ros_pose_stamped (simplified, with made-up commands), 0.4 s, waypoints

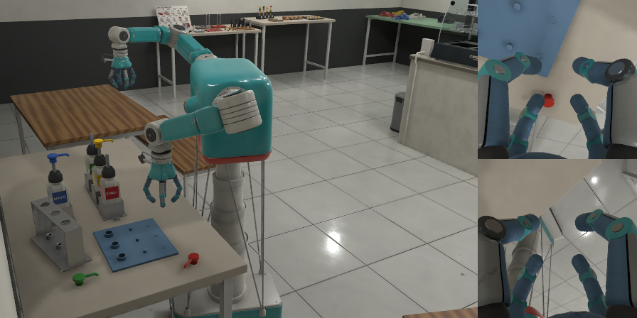R 398 -422 298, -1 0 -100, -93 -36 1, 49, tips 0 -31 123, 31 0 123, 0 31 123, -31 0 123. L 268 390 150, 0 0 -100, -9 -100 0, 44, tips 0 29 123, 29 0 123, 0 -29 123, -29 0 123. Base. Camera 302 1678 825, -18 -90 -39, -98 19 2
right_pose: {position: {x: 0.3983, y: -0.4225, z: 0.2976}, orientation: {x: 0.825, y: -0.566, z: -0.003, w: 0.002}}
right_gripper: {position: 0.0492}
right_thumb: {thumb_x: 0.0000, thumb_y: -0.0313, thumb_z: 0.1230}
right_index: {index_x: 0.0314, index_y: 0.0000, index_z: 0.1232}
right_middle: {middle_x: 0.0000, middle_y: 0.0312, middle_z: 0.1229}
right_ring: {ring_x: -0.0311, ring_y: 0.0000, ring_z: 0.1228}
left_pose: {position: {x: 0.2683, y: 0.3900, z: 0.1496}, orientation: {x: -0.999, y: 0.043, z: -0.002, w: 0.001}}
left_gripper: {position: 0.0441}
left_thumb: {thumb_x: 0.0000, thumb_y: 0.0285, thumb_z: 0.1234}
left_index: {index_x: 0.0288, index_y: 0.0000, index_z: 0.1228}
left_middle: {middle_x: 0.0000, middle_y: -0.0290, middle_z: 0.1235}
left_ring: {ring_x: -0.0290, ring_y: 0.0000, ring_z: 0.1231}
base: {forward: 0.0000, left: 0.0000, turn_left: 0.000}

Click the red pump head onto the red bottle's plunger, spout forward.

right_pose: {position: {x: 0.3986, y: -0.4226, z: 0.2974}, orientation: {x: 0.825, y: -0.566, z: -0.003, w: 0.002}}
right_gripper: {position: 0.0488}
right_thumb: {thumb_x: 0.0000, thumb_y: -0.0309, thumb_z: 0.1229}
right_index: {index_x: 0.0310, index_y: 0.0000, index_z: 0.1232}
right_middle: {middle_x: 0.0000, middle_y: 0.0305, middle_z: 0.1227}
right_ring: {ring_x: -0.0306, ring_y: 0.0000, ring_z: 0.1227}
left_pose: {position: {x: 0.1840, y: 0.5187, z: 0.0863}, orientation: {x: -1.000, y: -0.017, z: 0.000, w: 0.006}}
left_gripper: {position: 0.0452}
left_thumb: {thumb_x: 0.0000, thumb_y: 0.0295, thumb_z: 0.1234}
left_index: {index_x: 0.0282, index_y: 0.0000, index_z: 0.1227}
left_middle: {middle_x: 0.0000, middle_y: -0.0283, middle_z: 0.1234}
left_ring: {ring_x: -0.0288, ring_y: 0.0000, ring_z: 0.1230}
